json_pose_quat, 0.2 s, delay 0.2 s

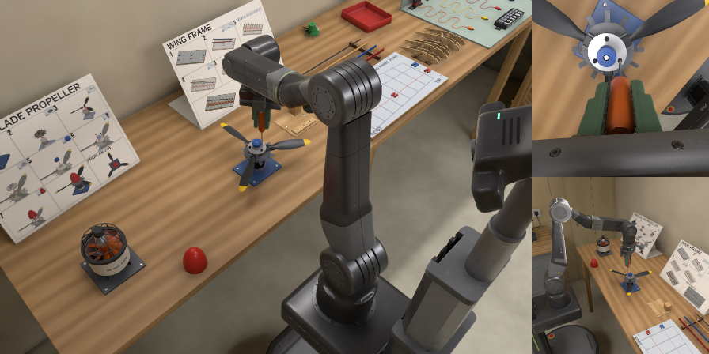R 497 -125 201, 0 0 -100, -82 -58 0, 20. Base. Camera -211 548 1068, 48 -47 -75, -70 -72 0
{"arm": {"position": [0.497, -0.125, 0.201], "rotation": [0.000, 0.888, -0.460, -0.001], "gripper": 0.020}, "base": [0.000, 0.000, 0.000]}

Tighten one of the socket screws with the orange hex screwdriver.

{"arm": {"position": [0.497, -0.125, 0.194], "rotation": [0.001, 0.912, -0.409, -0.001], "gripper": 0.000}}
